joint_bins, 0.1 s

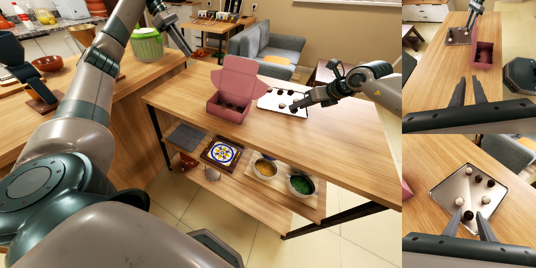R joints 86 24 -80 78 -101 63 11, 812 -33 40, 41 40 -82, 69 -73 0, 43. L joints 88 55 -47 61 -76 107 -56, 679 469 214, 20 -58 -79, -94 -33 0, 20. Torso joints 538. Base. Camera 123 45 442, 57 37 -74, 54 -84 0

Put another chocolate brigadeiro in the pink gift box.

128 128 128 128 128 128 128 86 128 128 128 128 128 128 128 40 128 128 128 128
